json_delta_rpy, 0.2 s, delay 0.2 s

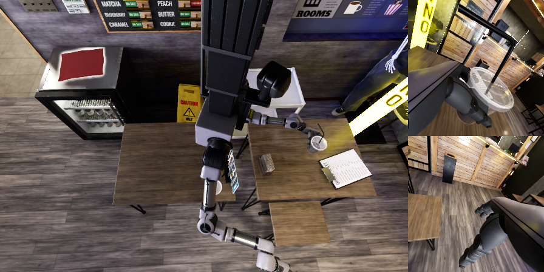R 518 -533 862, 8 18 -98, 97 -23 3, 96, tips 15 -12 123, 26 105 124, 5 106 125, -16 106 122, -40 102 103. L 641 221 907, 46 -80 -37, -87 -50 1, 77, tips 15 7 125, 24 -86 125, 5 -85 125, -14 -82 122, -35 -80 109. Base. Camera 80 -570 2200, -12 43 -90, 95 30 2

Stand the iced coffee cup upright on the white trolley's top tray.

{"left": {"grip": 0.65}, "base": {"forward": 1.0, "left": 1.1, "turn_left": 0.6}}
